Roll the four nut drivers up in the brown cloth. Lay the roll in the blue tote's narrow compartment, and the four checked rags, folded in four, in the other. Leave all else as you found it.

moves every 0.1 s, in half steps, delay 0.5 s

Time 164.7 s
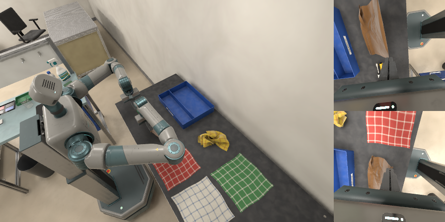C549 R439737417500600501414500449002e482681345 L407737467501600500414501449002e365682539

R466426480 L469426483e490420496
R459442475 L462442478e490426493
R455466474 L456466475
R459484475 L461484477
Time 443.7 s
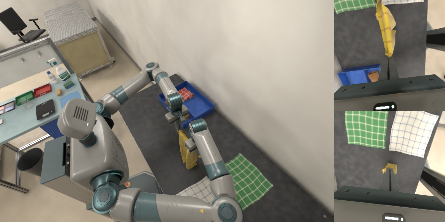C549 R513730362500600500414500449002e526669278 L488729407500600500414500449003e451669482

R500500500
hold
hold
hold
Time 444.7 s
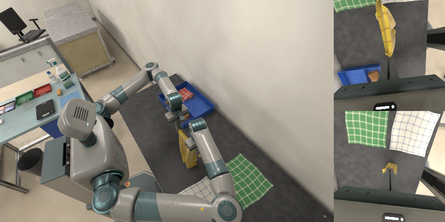C549 R513730363500600500414500449002e526669279 L488729407500600500414500449003e451669482

R490504535 L488504537
R493506535 L490504535
R495506535 L495508535
R505512531 L505512531
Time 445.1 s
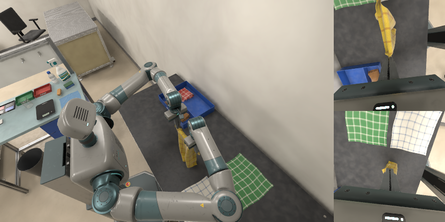C549 R512731367500600500414500449002e527670284 L487730411500600500414500449003e447670486

R515516524 L517518526
R525522517 L524522519
R530522513 L530524513
R532524510 L531524512
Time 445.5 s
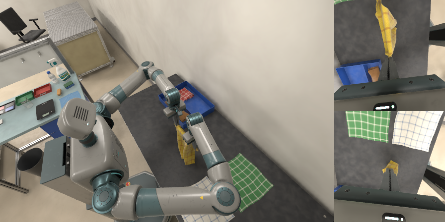C549 R511732374500600500414500449002e527670291 L485731418500600500414500449003e442671490

R531524512 L531524512
R531524512 L530524513
R531524512 L530524513501500499500
R534524509 L532522510
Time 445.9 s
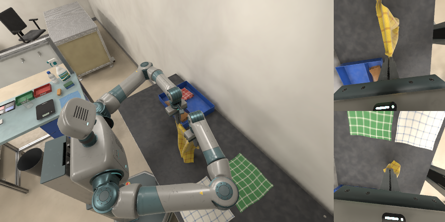C549 R515736378500600500414500449002e527673294 L490736422499600500414499449003e440674491

R535524507 L534522509
R535522505 L534522506
R534520503 L535522505
R535520502 L534520503
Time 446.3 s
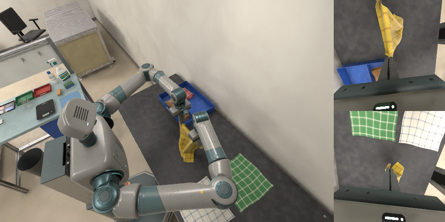C549 R520740380500600500414500449002e527675296 L495740424499600500414499449003e442677490

R537520500 L537518503
R538520499 L537518500e520504483
R537518498e500506508 L535518499
R531514498 L531516498
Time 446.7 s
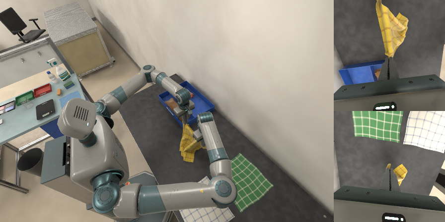C549 R526744382500600500414500449002e527678297 L501744426499600500414499449003e444679489

R523508497 L524510499
R511504497
hold
hold
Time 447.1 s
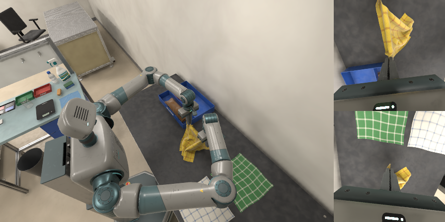C549 R533748382500600500414500449002e527680297 L507747426499600500414500449003e447680486

R499498499
hold
R500500500
R504504501 L504504501
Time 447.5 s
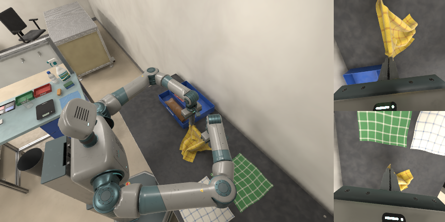C549 R536749382500600500414500449002e527680297 L511749426500600500414500449003e448681484

R510510502 L510510504
R518518504501500499500 L518518507501500499500
R525524509501500496500 L525524509503500497500
R531528512503500494500 L530528510504500496500
R534528512 L531530512503500494500
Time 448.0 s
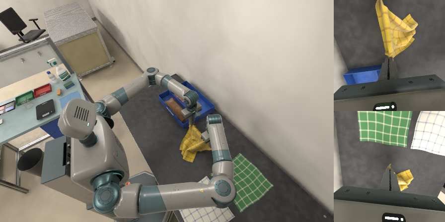C549 R537750383500600500414500449002e527680298 L511749427500600500414500449003e448681484

R532530510503500494500 L531530515503500494500
R531530512503498494500 L532530513503500494500
R531530512504500493500 L531530512503500494500
R531530512504500493500 L531530512504500493500
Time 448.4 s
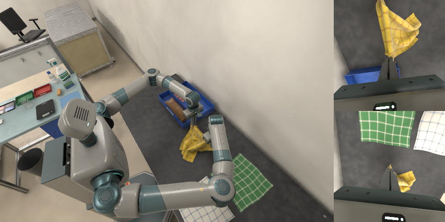C549 R540754384501600501414502449002e526682299 L515753428501600501414501449003e450683483

R532530513503500492500 L531530515504500493500
R532530513503500492500 L531530515504500493500
R532530513504500490500 L531530515504500493500
R532530513506500492500 L531530515506500492500
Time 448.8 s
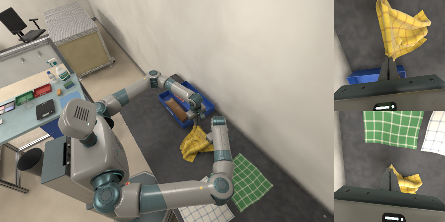C549 R546759386504600503414505449002e526685301 L521759431504600503414504449003e451686481

R532530513506500492500 L531530515506500489500
R532530513504500490500e494514514 L531530515506500489500
R531530515506498489500 L531530515506500489500
R531530515507498487500 L531530515506500489500
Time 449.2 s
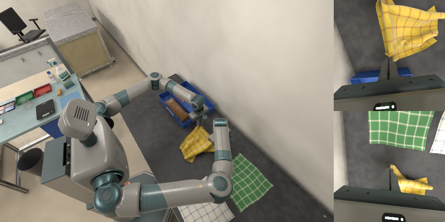C549 R552765389508600505414509450002e525689304 L526764433507600505414509449003e453689479

R530530513507500487500 L528530514507500487500
R530528513509500486500 L528528514509500486500
R528524512509500483500 L528526512510500485500
R527522510510500482500 L527524513512500483500
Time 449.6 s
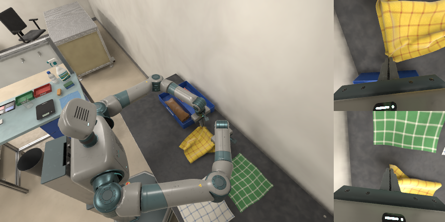C549 R558770392513599508415515450002e524691306 L532770436513599508415515449003e453692478

R524522510510500482500 L524524510510500482500
R520526509509500486500 L518524510509500483500
R510524504506500489500 L510522504e499514496
R500518497503500494500 L500518500e501508496
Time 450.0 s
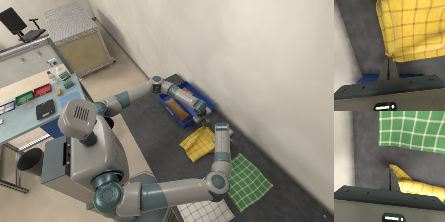C549 R563776394520597512416524450002e524695306 L537775439520597512416523450003e454695477

R492512494 L492512494
R487510490 L487510493
R487508493 L485508493
R489506494500500500510 L487510496500500500509
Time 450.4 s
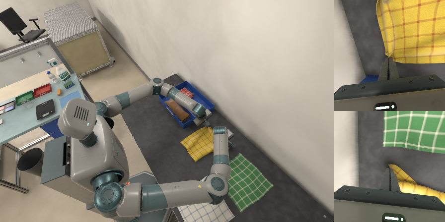C549 R567780396529594517419533452002e523698305 L541780440529594517419533452003e453698476

R493506496
hold
hold
R496500499500500500508 L497498497500500500508
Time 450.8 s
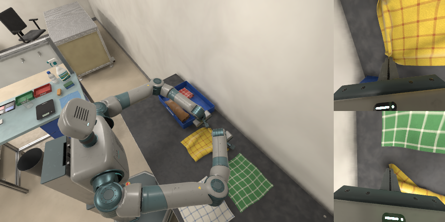C549 R566782395530594518420535452002e523700303 L540782439529594518419534452003e453698476

R496498499 L499496499
R496500499499500501509 L496498499500500500508
R496498499 L497496500
L496498499
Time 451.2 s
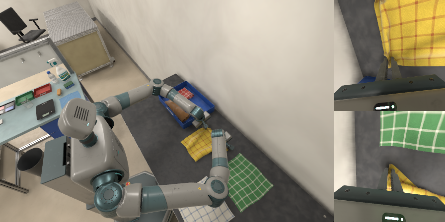C549 R565783395530594518419535452020e523700303 L539782439530594518419535452020e453699477

R496498499
L499496499
L499496499
R496498499500500500503 L499496499501500501503
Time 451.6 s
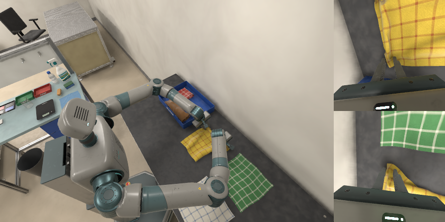C549 R565782395530594518419535452028e523700303 L539782439530594518420535452027e453699477

R497498497500500500503
R497498497500500500497
hold
hold
hold
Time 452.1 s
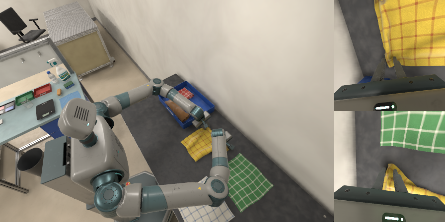C549 R565782395530594518419534452030e523700303 L539782439530594518419534452030e453698477

hold
R499492499 L497492497499500501500
R496484499499500504503 L496484499497500503500
R494472497497500506500 L494472497496500507500
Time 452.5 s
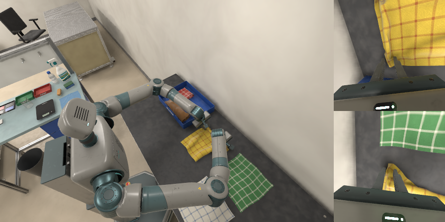C549 R565782395530594517419534452028e523700303 L539782439529594518419534452031e453698476

R493464496494500508500 L493464496494500508500
R490460496493500510500 L492458494493500510500
R487458493493500513500e504470516 L487456493494500511503
R469452483491500517500e506466506 L468452487490498515500
R451446470488500520503e507464499 L447448477488496520500
R431446455488500520500e507468479 L424446468487492521500
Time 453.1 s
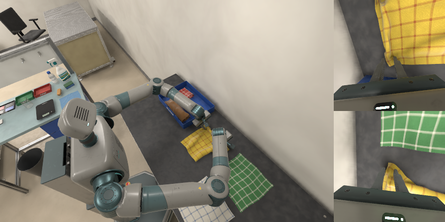C549 R564779395527595516418531452031e524698303 L538779439526595516418530451031e453696477

R417454447488500520500 L407454462488490520500
R409468441491500517500 L399468459488488517500
R405480442491500517500 L397478458491488514500
R406490444493500513500 L404490459493488513500e481498518
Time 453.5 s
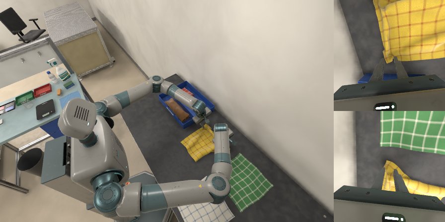C549 R560771392518598511416521450034e525692303 L534771437518598511417521449034e453692478

R409496449493500513500 L411496458494486511500
R409502452493500510500e499502465 L417502461493484510500
R410504454494500508500e499502467 L423504461494484508500
R407508456496500507500 L427506462496484507500
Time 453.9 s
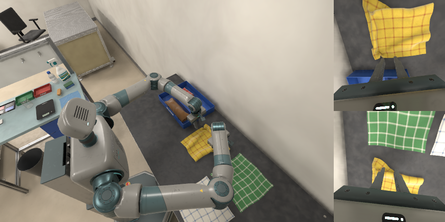C549 R546765383509599505414510449034e526688296 L518764430508600505419509443034e449690483

R410510459497500506500 L431510464497484506500
R424512468 L442510470499486504500
R442510475 L455508477499488504500
R466506485 L475504486
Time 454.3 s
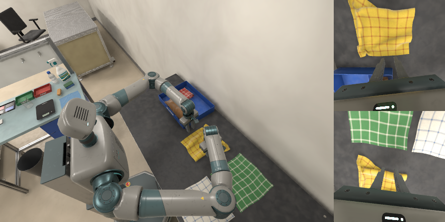C549 R529765374503600502414503449034e526688289 L503764422502600501424503435034e446690485

L487502493
L496500496500500500500
hold
hold
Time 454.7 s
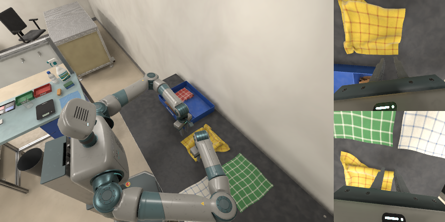C549 R518767368501600501414502449034e525690284 L494766418500600501429501429034e444693486

R496498504500506500500 L504498504500506500500
R493498510500512500500 L514498509500516500500
R488500517500522500500 L527498516500526500500
R486500522500528500500 L534500520500536500500
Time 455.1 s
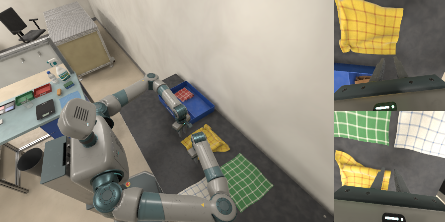C549 R516767368501600501414501449034e525691284 L493766417500600500430500428034e444693486

R484500527500532500500 L538498522500542500500
R483498528500534500500 L539498523500544500500
R481498529501534501500 L541496525499544499500
R481500529501536501500 L541498525500542497500
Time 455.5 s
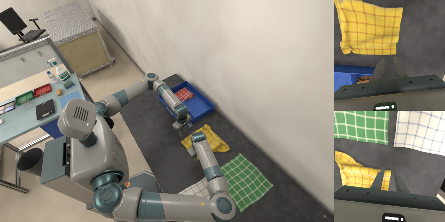C549 R515767369501600500411501454034e525691285 L495766418500600500425500434034e445693486

R481500532500536500500 L539498523500542497500
R480500534500536500500 L539498523501544499500
R481500535500536500500e498504538 L539498523500544500500
R480502534500536500500 L539498523500544500500
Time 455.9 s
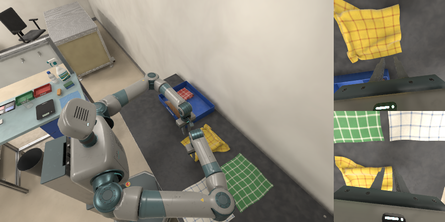C549 R513767374501600500404501473034e525693290 L502767422499600500411499455034e446691485

R481502535500536500500 L539498520500544500500
R478502535500536500500 L538498522501544499500
R480500537501536499500 L538498522501544499500e516490487
R478500538501538499500 L538498522500542497500e516490487
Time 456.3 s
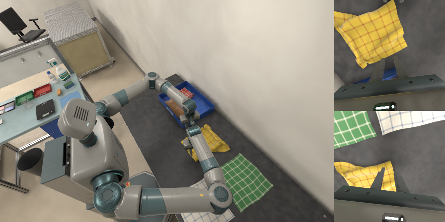C549 R509768380500600500400500494034e525695296 L509767427499600500402499479034e447690484

R480502539501538499500 L537498520500542497500
R477504539501538501500 L535500519500544500500
R477506539501538501500 L535504519500544500500
R478508538501538501500 L535508519500544500500
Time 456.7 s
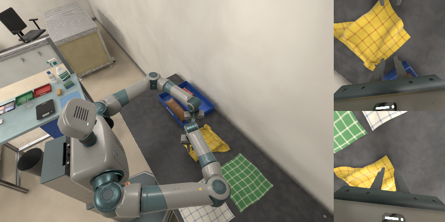C549 R506768386500600500401500516034e524696303 L516767431499600500400499506034e449689482

R480510539500538500500 L534510517501542499500
R478510541500538500500 L531512515501544499500
R478510541501540499500 L531514515501544499500
R478512541501540499500 L531516515500544500500
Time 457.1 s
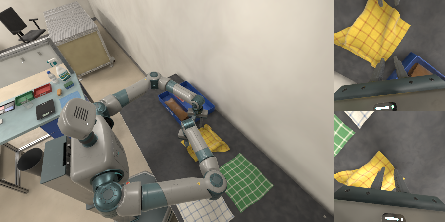C549 R503769393500600500407500538034e522699311 L522767435499600500405499531034e452688480

R478514541501540499500 L530516513499542499500
R477514539500540500500 L528516512500542497500
R480514539500540500500 L527516513500544497500
R478514538500538500500 L527516510501542499500
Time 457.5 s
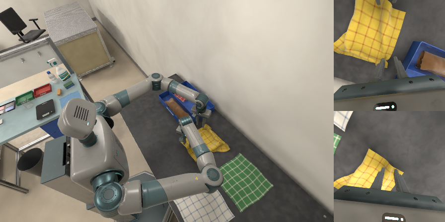C549 R499771400500600500419500558034e520702318 L528769438499600500416499555034e454689478

R483512534503532500500e484512532 L523514509501536499500e521504476
R486510525503524500500 L518512504501528499500
R491504514501514499500
hold
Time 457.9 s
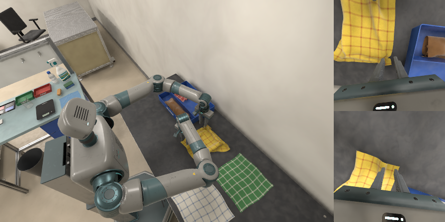C549 R496774407500600500435500576034e516705325 L533773441500600500433500574034e457690475

R497498500500502500500 L499498499500502500500
hold
hold
hold
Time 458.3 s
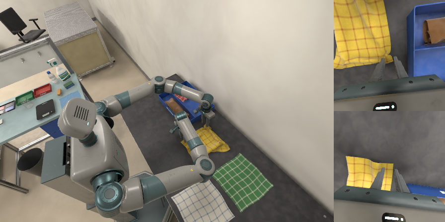C549 R493776413500600500448500586034e514707330 L537775442500600500448500585034e459691472

hold
hold
hold
L499496496
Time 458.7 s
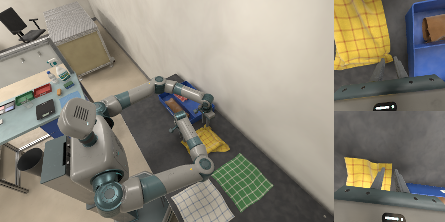C549 R493776413500600500449500586034e514707331 L537775442500600500449500586034e459691472

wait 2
R501512496499500499500 L501512499499500499500
R501526496 L501528501
R500534494 L500538503497500497500
R499534496499500499500 L499536501
R499528496 L499530499
R499524499 L500522497
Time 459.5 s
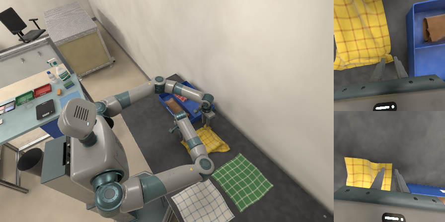C549 R493776413500600500449500586034e514707331 L537775442500600500449500586034e459691472

L499514496
R499506499 L499506499
hold
hold
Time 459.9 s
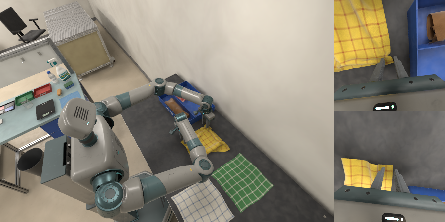C549 R493782412501600499449502586034e512711331 L538782443501600498449502586034e458695471

hold
R499502499
hold
R500504497 L496504499
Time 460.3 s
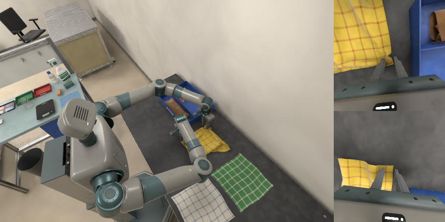C549 R493784412501600499449502586034e512712331 L538784442501600498449502586033e458696471

R500504497
hold
L499504499
hold
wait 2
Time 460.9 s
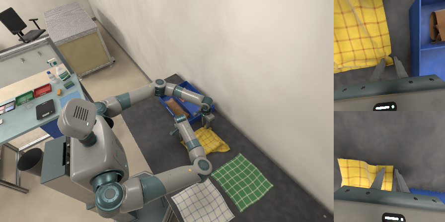C549 R493785412501600499449502586034e512712331 L538784442501600498449502586033e458696471

R500502497500500500496 L500502497503500500496
R500502494 L501502496
R500502494501500501495 L501502493500500500496
R501502493 L500502494500500500500
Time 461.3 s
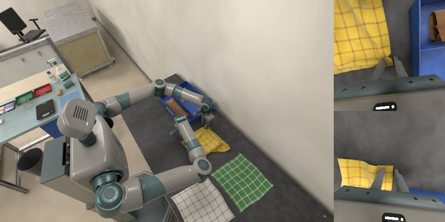C549 R493785412501600499449502586034e512712331 L537784442501600498449502586033e458697471

R501502493501500501495 L500502494500500500496
R503502492 L501500493
R501504493500500500496 L501502493500500500496
R503504492 L503502492
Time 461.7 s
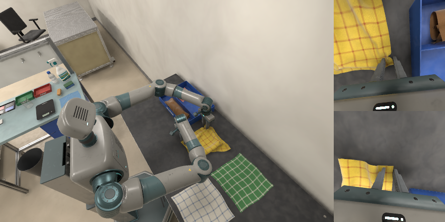C549 R494785412501600498449502586026e512712331 L538784442501600499449502586025e459697470

R503504492500500500496 L501502493500500500496
R504504490 L503502492
R503504492500500500497 L503504492500500500496
R503504489 L504502490
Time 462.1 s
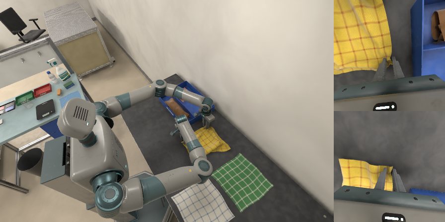C549 R494784411501600499449502586017e512712330 L538785441501600499449502586017e459697470

R503504489500500500497 L503502492500500500497
R504504487 L503502492
R504504490 L503504492
R504504490 L504504490
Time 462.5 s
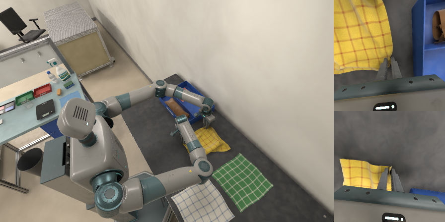C549 R494784411501600498449502586009e513712329 L539785440501600498449502586008e460697469

R504504490 L504502490
L503502492500500500490
hold
hold
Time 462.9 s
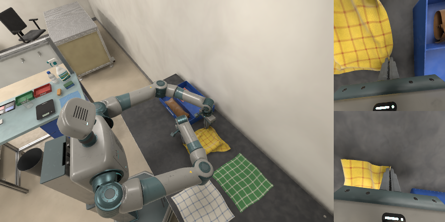C549 R495784410501600499449501586003e513712328 L539785440501600499449502586004e460697468

R501506493
hold
hold
R501498493 L500496494
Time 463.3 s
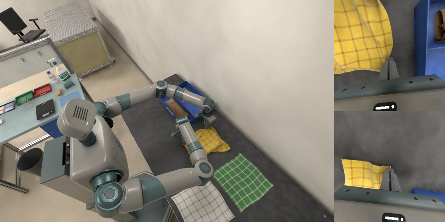C549 R495784410500600499449501586003e513712327 L540785439501600499449501586003e461697467

R501492493500498500500 L500488494500498500500
R501480496500494500500 L501476496503494500500
R499466499503492500500 L499464499503492500500
R496452501503492500500 L499452499503492500500
R497442500503492500500 L497444497501492501500
R500430497500492500500 L499428496501492501500
R503418492500492500500 L500416494500492500500
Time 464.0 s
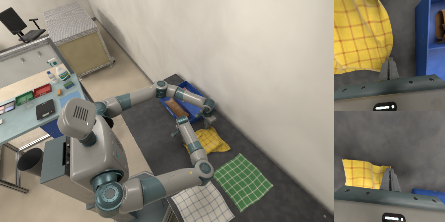C549 R496784409500600499449501586003e514712327 L540784439501600499449501586003e461696467

R506410486500494500500 L501408493500494500500
R506406483500494500500 L500406492500494500500e508450500
R509406480500494500500 L500406492499494501500e509448497
R510408476499492501500 L499408493501492501500
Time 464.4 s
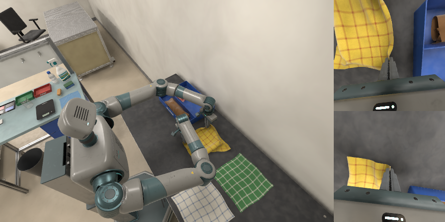C549 R495776409500600500444500583003e515707327 L540776439501600500444500583003e461692469

R513410473499490501500 L499410496500490500500
R516412470499486501500 L497412497500486500500
R520414466500482500500e517446475 L496412499500482500500
R526416464500478500500e520426463 L492416497500476500500
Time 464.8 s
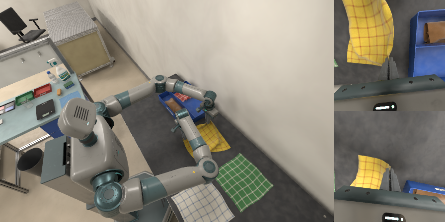C549 R496761407500600501441500581003e518698325 L540761438501600500441500581003e461683470

R530420459500472500500e520414455 L489418497501472501500
R533422457500468500500e516418456 L487422498501468501500
R539426454500464500500e512442455 L486426497499464501500e504478496
R542430451500462500500e510454453 L486430497500460500500e499464499
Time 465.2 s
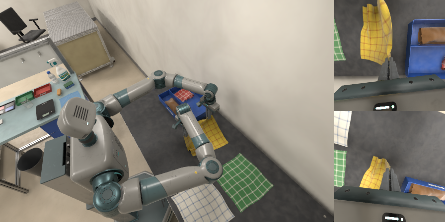C549 R499746403500600500436500577003e521689322 L540746437501600500436500577003e461675471

R546436452499458499500e508442448 L484436496500458500500e499462499
R546444452499458499500e505440451 L483442494500458500500e499460499
R546452455499458499500e503454455 L480452491500458500500e497472500
R549458458499458501500e502472459 L479458490500458500500
